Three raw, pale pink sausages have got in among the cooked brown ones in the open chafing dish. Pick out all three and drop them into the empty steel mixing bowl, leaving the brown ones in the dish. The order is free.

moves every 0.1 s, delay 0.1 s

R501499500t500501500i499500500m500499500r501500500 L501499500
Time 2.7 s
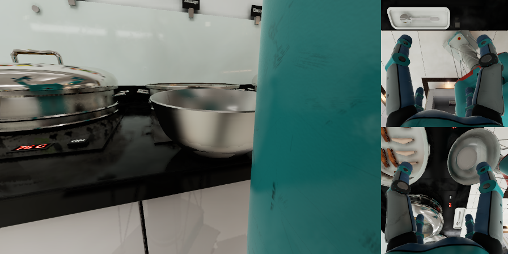C518 R496452345500600499451499413126t500427623i572500623m500572623r428500623e559433348 L426454269500600500549500587126t500573623i573500623m500427623r427500623e429417199

R502505507t500509500i491500500m500491500r509500500
R505514518t500512500i488500500m500488500r512500500
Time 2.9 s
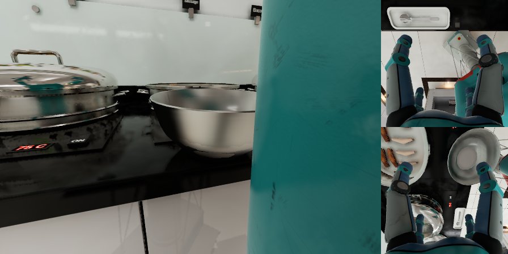C518 R496453345500600499451499413126t500428623i571500623m500571623r429500623e559433348 L426454269500600500549500587126t500573623i573500623m500427623r427500623e429417199

R508523528t500511500i489500500m500489500r511500500
R509529535t500508499i490500499m500490499r510500499
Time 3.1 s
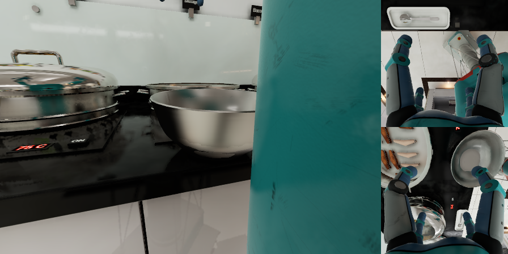C518 R496457348500600499450499413111t500437624i562500624m500562624r438500624e559435347 L424454268500600500550500586126t500573623i573500623m500427623r427500623e426416198

R509531539t500506500i489500500m500489500r511500500
R509531540t500505500i489500500m500489500r511500500 L500498499
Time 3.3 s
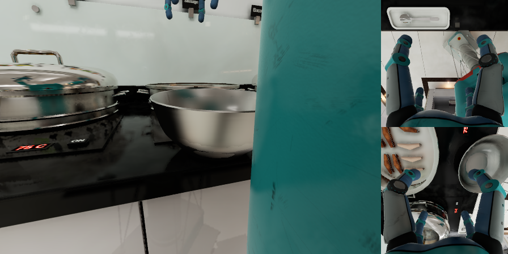C518 R499464358500600499451499413101t500442623i557500623m500557623r443500623e563439350 L426454269500600500549500587126t500573623i573500623m500427623r427500623e429417199

R510532540t500505500i488500500m500488500r512500500
R510532539t500507500i489500500m500489500r511500500
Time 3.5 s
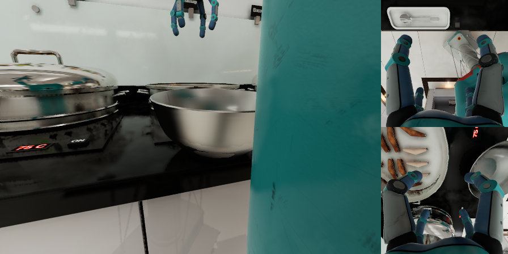C518 R501471368500600499451499413091t500445623i550500623m500550623r450500623e566443351 L426454269500600500549500587126t500573623i573500623m500427623r427500623e429417199

R509533539t500508500i489500500m500489500r511500500
R509533538t500509500i488500500m500488500r512500500
